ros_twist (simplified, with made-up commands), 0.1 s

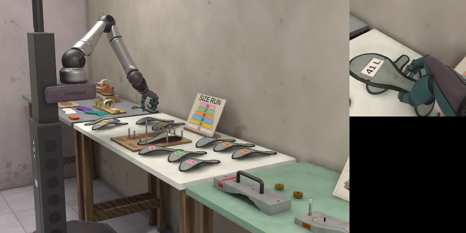R 500 49 104, 3 27 -96, 99 9 6, 42, tips 15 16 124, 24 75 125, 6 72 125, -10 42 56, -22 42 51. Base. Camera -700 -2239 601, 50 84 -21, 86 -51 0

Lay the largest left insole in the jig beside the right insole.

twist: {linear: {x: -0.069, y: -0.102, z: 0.007}, angular: {x: -0.03, y: -0.04, z: -0.70}}
gripper: {position: 0.027}
thumb: {thumb_x: 0.000, thumb_y: 0.000, thumb_z: 0.000}
index: {index_x: 0.000, index_y: 0.000, index_z: 0.000}
middle: {middle_x: 0.000, middle_y: 0.000, middle_z: 0.000}
ring: {ring_x: 0.000, ring_y: 0.000, ring_z: 0.000}
little: {little_x: 0.000, little_y: 0.000, little_z: 0.000}
cmd_vel: {linear: {x: 0.000, y: 0.000}, angular: {z: 0.00}}
